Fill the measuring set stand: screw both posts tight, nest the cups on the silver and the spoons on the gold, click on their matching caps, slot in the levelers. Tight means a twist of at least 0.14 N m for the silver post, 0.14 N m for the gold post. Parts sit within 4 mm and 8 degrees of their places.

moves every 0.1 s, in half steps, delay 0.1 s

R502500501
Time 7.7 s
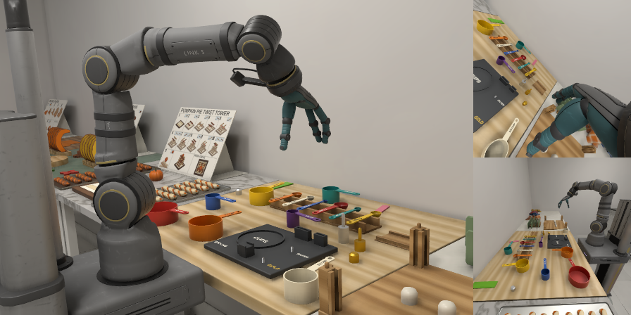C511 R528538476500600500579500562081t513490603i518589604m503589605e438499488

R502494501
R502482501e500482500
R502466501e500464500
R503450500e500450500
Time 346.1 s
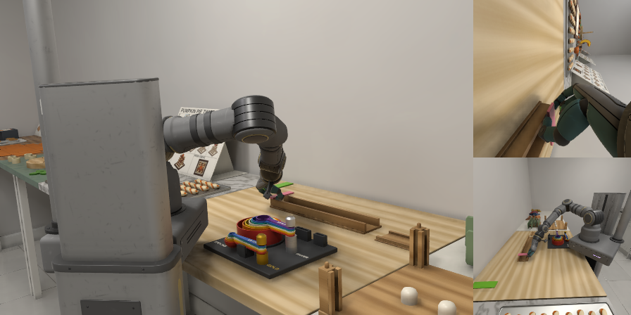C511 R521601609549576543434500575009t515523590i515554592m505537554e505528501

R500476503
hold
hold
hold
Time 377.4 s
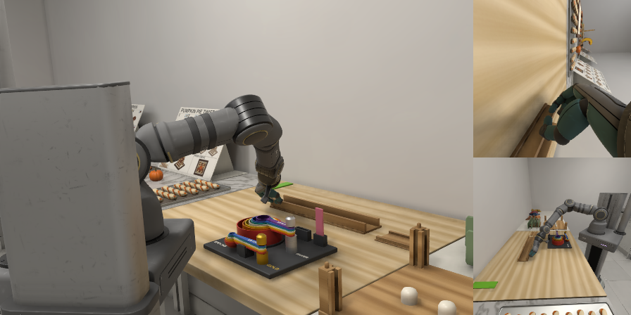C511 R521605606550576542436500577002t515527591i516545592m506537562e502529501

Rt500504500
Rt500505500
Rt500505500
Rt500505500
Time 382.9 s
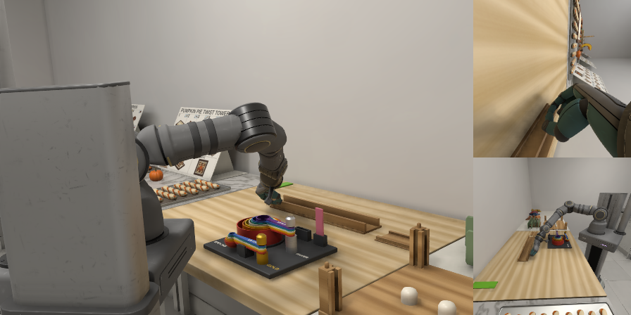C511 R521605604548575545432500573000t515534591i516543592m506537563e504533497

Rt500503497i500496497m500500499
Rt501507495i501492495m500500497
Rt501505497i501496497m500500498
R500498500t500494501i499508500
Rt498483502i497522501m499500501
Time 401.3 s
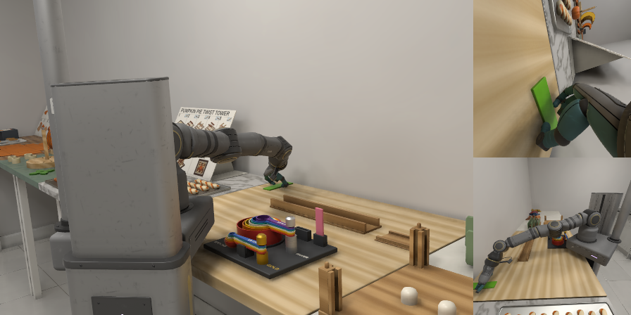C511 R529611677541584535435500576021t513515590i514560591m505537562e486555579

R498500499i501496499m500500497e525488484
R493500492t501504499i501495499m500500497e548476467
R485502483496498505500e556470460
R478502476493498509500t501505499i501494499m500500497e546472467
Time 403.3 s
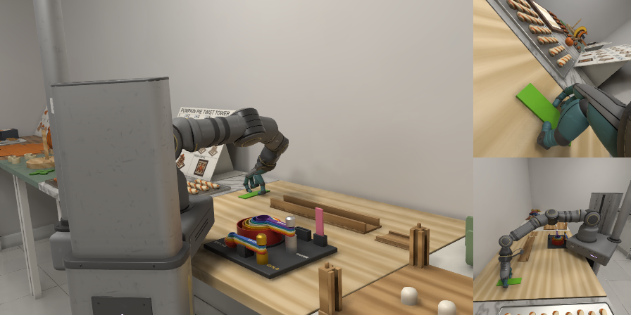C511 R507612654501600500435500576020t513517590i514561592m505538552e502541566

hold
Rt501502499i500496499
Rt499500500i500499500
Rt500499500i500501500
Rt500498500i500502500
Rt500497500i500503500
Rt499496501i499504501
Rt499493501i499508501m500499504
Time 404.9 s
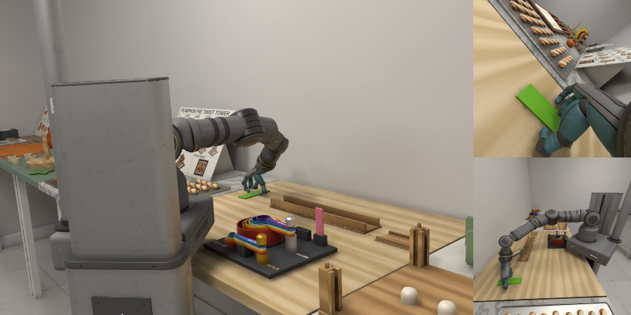C511 R506612654501600500433501575030t512510591i513569591m505536562e501542566

R499508502
Rt501502500i500500501m500500497
Rt501500501i500502501
Rt502507500i501495500
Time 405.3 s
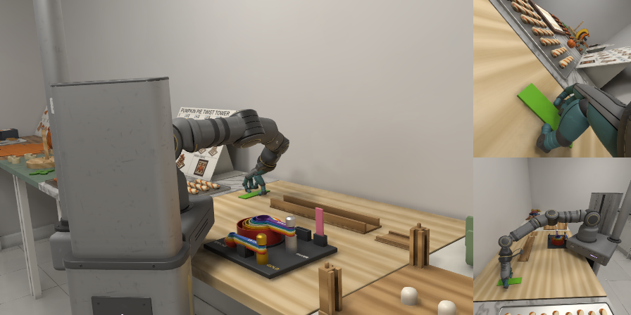C511 R506612654500600500433500574024t512514590i514564590m505536557e501542566

Rt502514497i502488497m500501499
Rt503520495i503483494m500501498
Ri502484494
Rt502518495m500500498
Rt502518494m500500498
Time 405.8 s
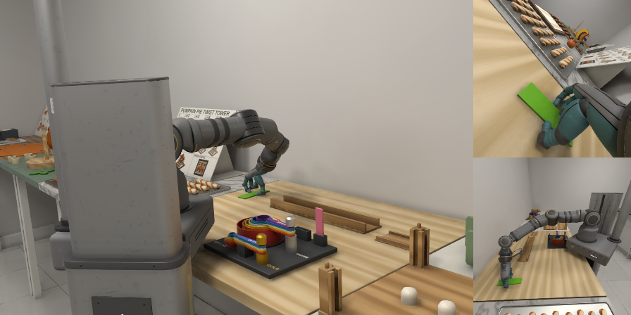C511 R506612654500600500433500574019t513518590i514562590m505537554e501542566

Ri503483493
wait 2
R499502502
R499498502
R499494502
R500490500
R500484500
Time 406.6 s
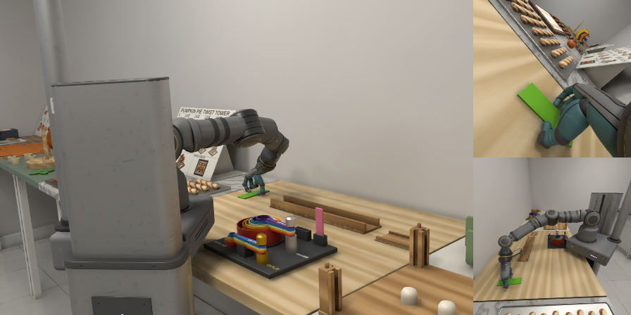C511 R506612654500600499433501574019t513517591i514561590m505537553e501542566

R500482500
R500478500
R502476501
R502472501
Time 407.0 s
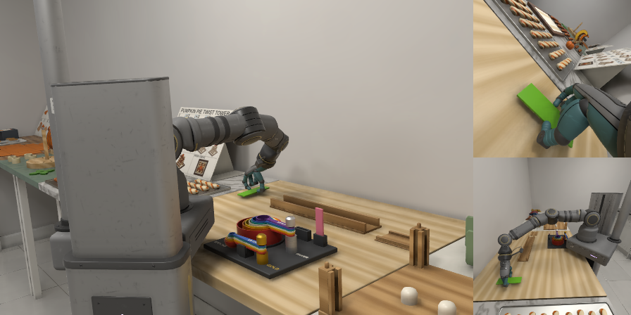C511 R506608654500600500433500574019t513517591i514561590m505537553e502539566

R500472500
R498472499
R500474500
R500480500
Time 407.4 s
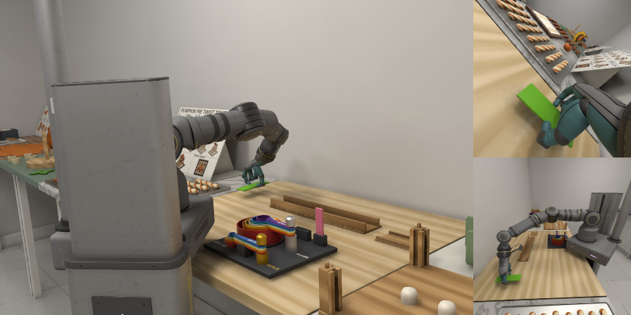C511 R506603654500600500433500574019t513517591i514561590m505537553e502536565

R500486500
R500492500
hold
hold
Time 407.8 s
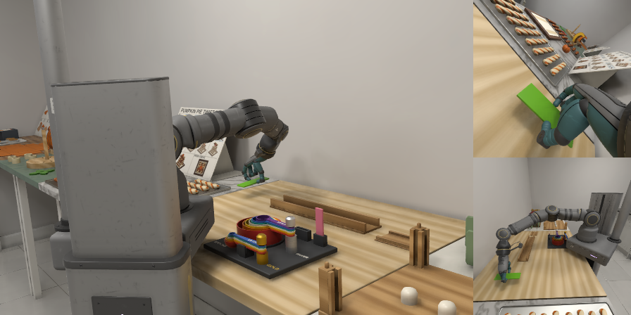C511 R506601654500600500433500574019t513517591i514561590m505537553e502536565

hold
R512496479
R525492454500502500500
R542490426
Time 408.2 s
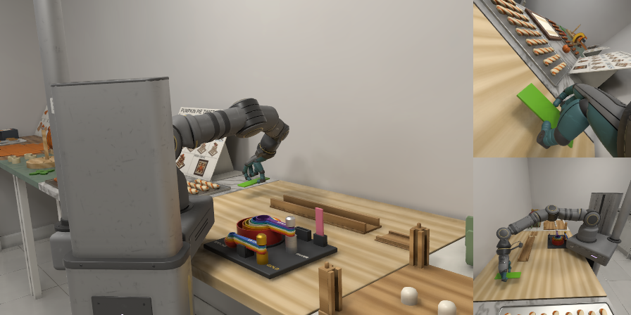C511 R508600651500600500433500574019t513517591i514561590m505537553e504534561

R551492408499504502500
R558498396498504503500
R562500391495506504500e530490412
R560506392e522494416
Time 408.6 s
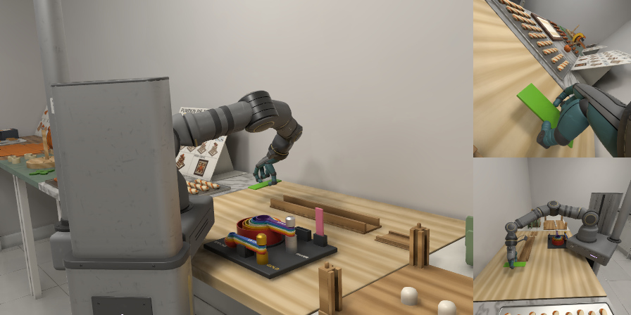C511 R518600633499600499435500576019t513517591i514561590m505537553e510530546

R556508402496504502500
R545510419
R535510436499504502500
R522514459499502502500
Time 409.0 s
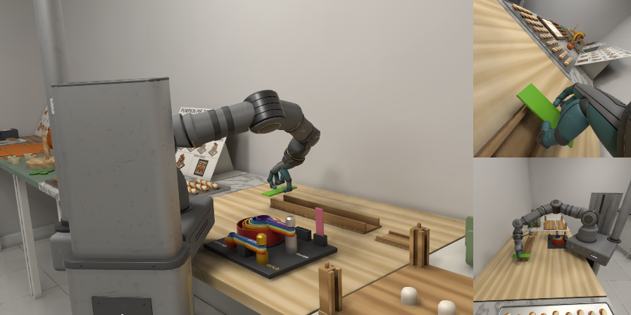C511 R527601617498600498437501578019t513517591i514561590m505537553e513529534

R512518479
R505518494497500500500
R501514498
hold
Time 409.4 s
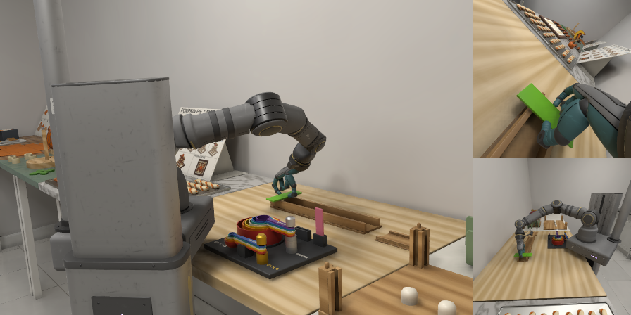C511 R529604614498600497437501578019t513517591i514561590m505537553e513530533

hold
R499500502
Rt501519492
hold
Rt500514495i502487496
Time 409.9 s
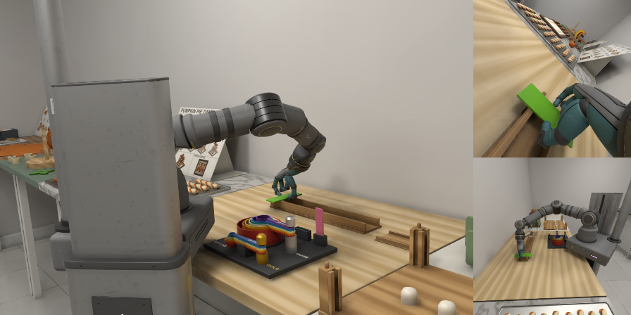C511 R529605614498600497437501578019t513518591i514561591m505537553e513530533

Rt500505499i501495499
Rt500499500i500500499
Rt500498500i500501500
Rt500497500i499502500
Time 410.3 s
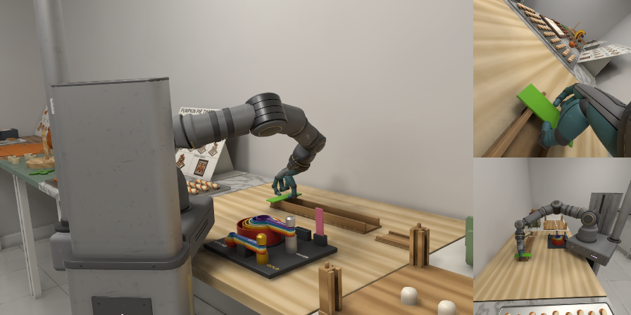C511 R529605614498600497437501578021t513516591i514562591m505537553e513530533

Rt500497500i500503500
Rt499495500i500506500m500500501
Rt499495500m500499505
Ri499503501m500500505
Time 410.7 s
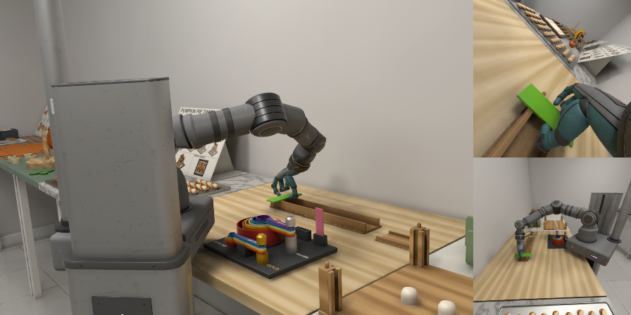C511 R529605614498600497437501578028t512512591i514567591m505537555e513530533

Rt500499500m500500505
Rt501500500m500500505
R500492500
R500482500
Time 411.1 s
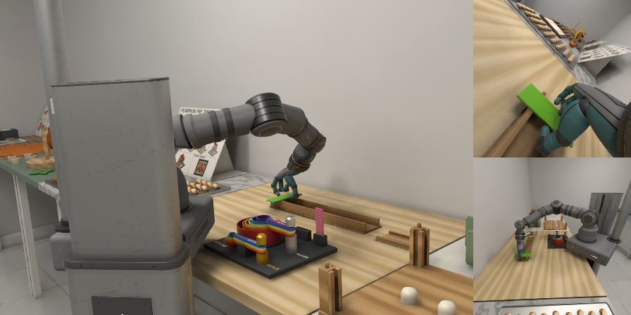C511 R529605614498600497437501578030t512510591i513568592m505536561e513530533

R500470500m500500501
R500466500
R499476502
hold
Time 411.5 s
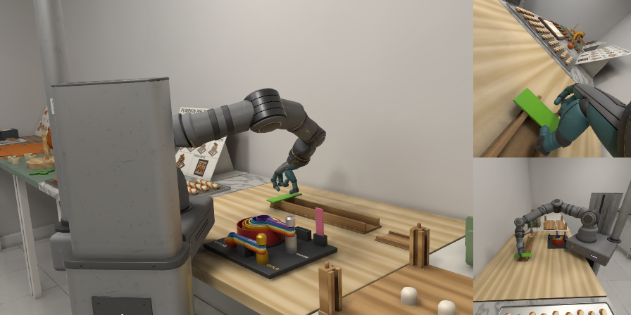C511 R529599613498600497437501578030t513510591i513568592m505536562e513527532

hold
hold
R487502490520500477500
R473506479538500454500
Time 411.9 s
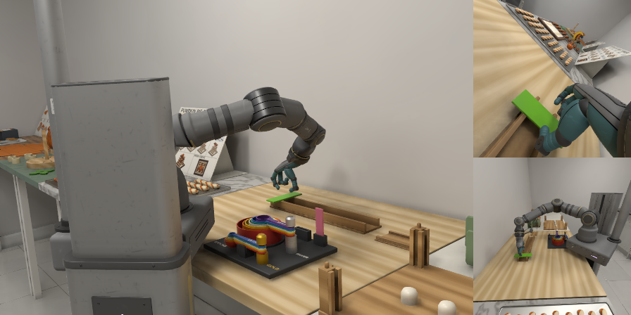C511 R529599614501600500437501578030t513510591i513568592m505536562e512526530

R462510468553500435500
R459514468557498430500
R461518475553498438500
R465516480542498452500
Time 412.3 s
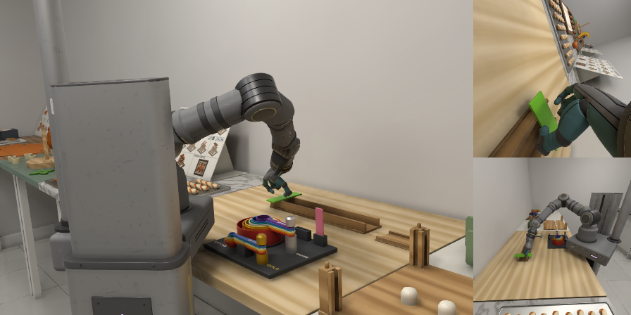C511 R523602609541586532438501578030t513510591i513568592m505536562e508518511

R479510488526500472500
R491504495513500487500
hold
hold
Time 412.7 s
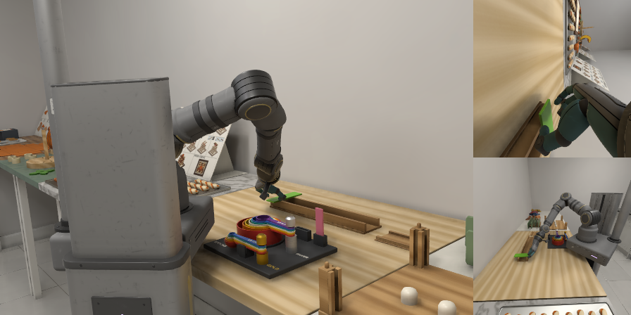C511 R521602607551575542437500578030t513510591i513568592m505536562e507517508

hold
hold
hold
R500500503
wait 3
R500506503497502500500
R499510504
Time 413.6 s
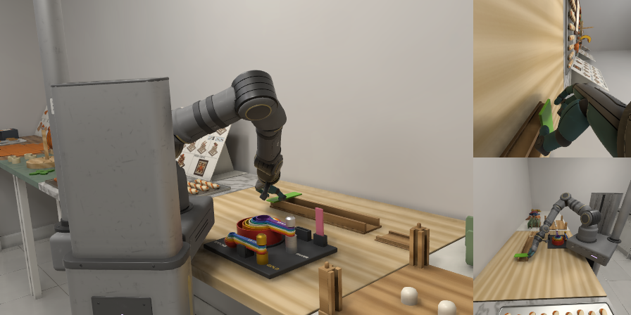C511 R521603608551575541438500578030t513510591i513568592m505536562e507517509

R499512504
R499510504
hold
hold
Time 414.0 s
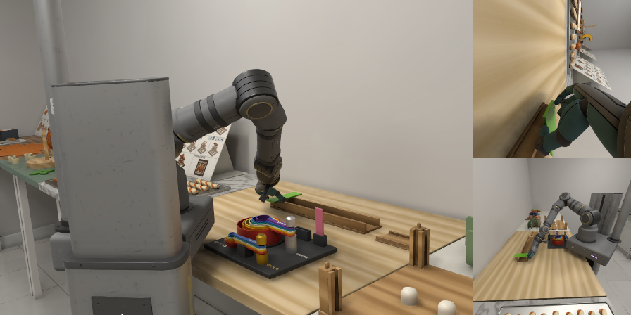C511 R521605608551576540438500579030t513510591i513568592m505536562e507517511

R500500500
Rt500503500i500497500
Rt501506500i501495500
Ri501495500
Ri501495500
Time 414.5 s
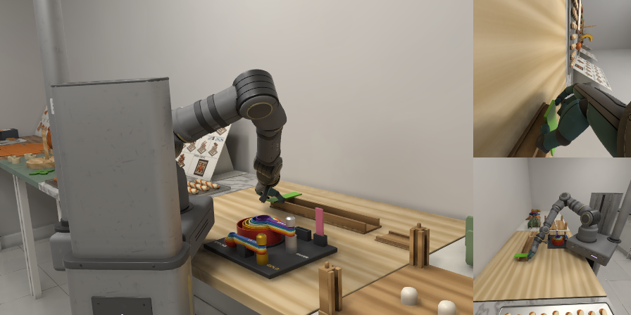C511 R521605608551576540438500579023t513515591i514564592m505536562e507517511

Ri500495500
Rt500502500i500497500
Rt499501499i500497499
Rt500505498i501493497m500500498
Rt501509497i502490496m500500497
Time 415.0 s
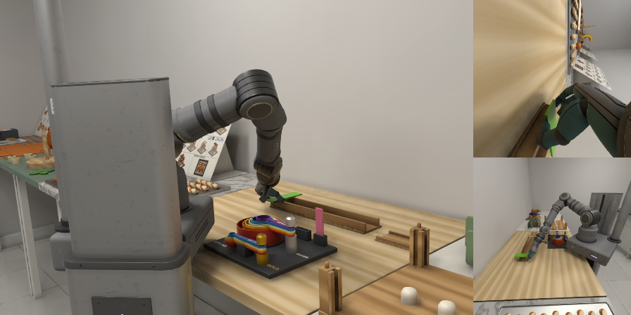C511 R521605608551576540438500579021t513516591i514561592m505536562e507517511

hold
Rt501512497i502489496m500500497
hold
Rm500500497
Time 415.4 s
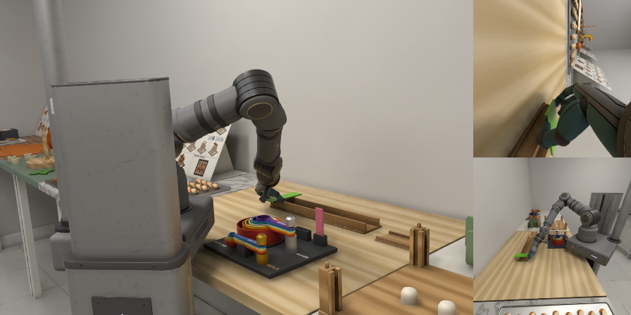C511 R521605608551576540438500579019t514516591i514560591m505537558e507517511

hold
hold
R500494503m500500498
R500488503
R499480502
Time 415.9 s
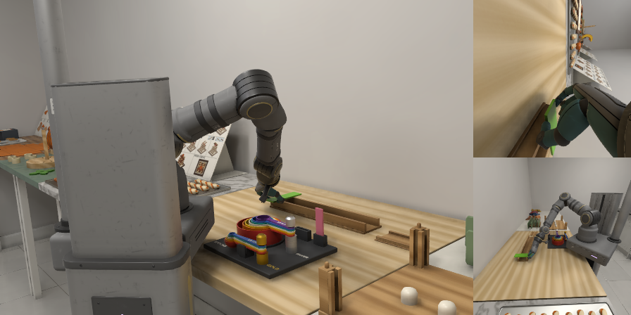C511 R521604608551576540438500579019t514517591i514560591m505537555e507516511

R500474500m500501498
R500468500
R500468500
R499478502
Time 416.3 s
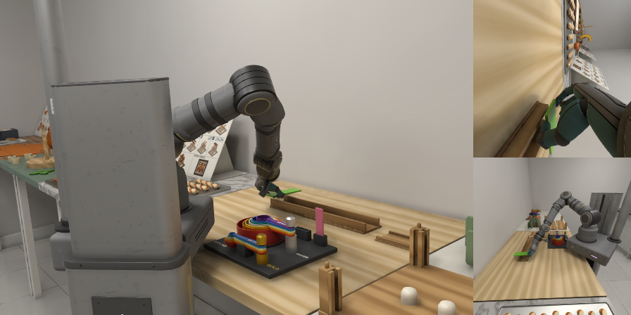C511 R521599608551576540438500579020t514517591i514560591m505538553e505513509

hold
hold
hold
hold
B500505498
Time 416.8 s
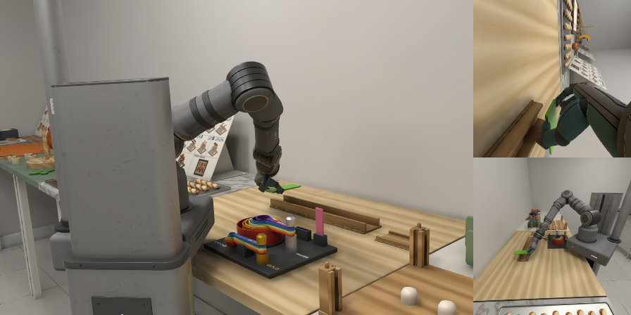C511 R521598608551576540438500579020t514517591i514560591m505538553e505513509

B499514495
B498524492
B497533489
B497541486
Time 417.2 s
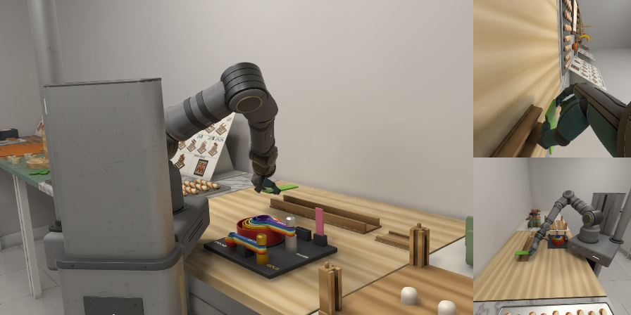C511 R515598607552576539439500580020t514517591i514560591m505538553e495513508

R499498502 B497549483
B497556481
B496561479
B496565478
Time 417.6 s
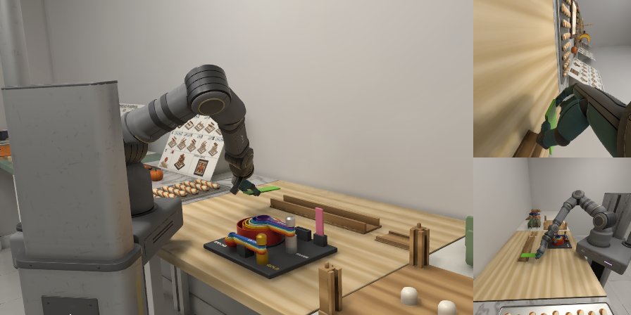C511 R499597606554576537444500583020t514517591i514560591m505538553e472513508

B496568477
B496569476
B496569476
B496567477
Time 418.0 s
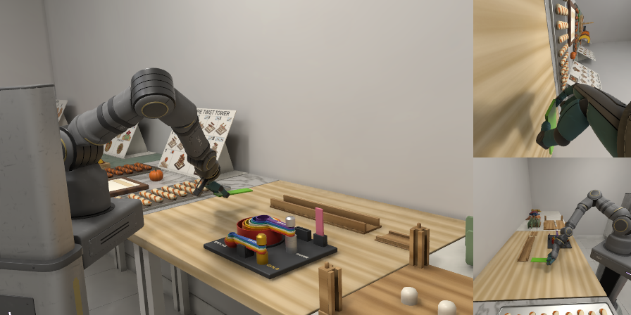C511 R476597605557576533450500586020t514517591i514560591m505538553e442513509

B495564478
B494559480
B496553482
B497546484
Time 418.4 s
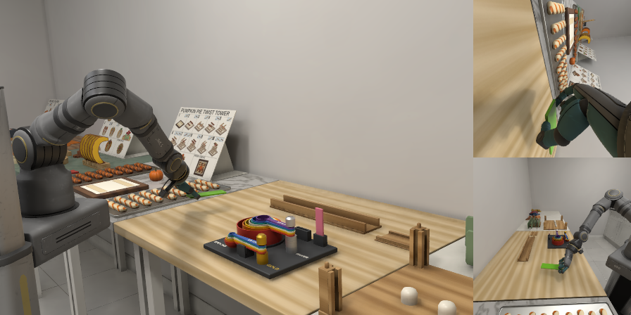C511 R455597606559576529455500589020t514517591i514560591m505538553e415512511

B498538487
B499529490
B499519493
B500509497
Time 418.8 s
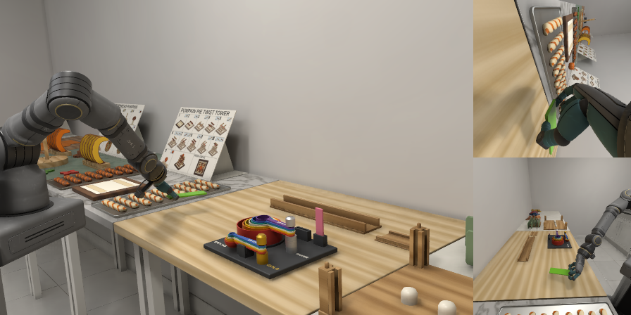C511 R443597607560576527459500591020t514517591i514560591m505538553e402512514

hold
hold
hold
hold
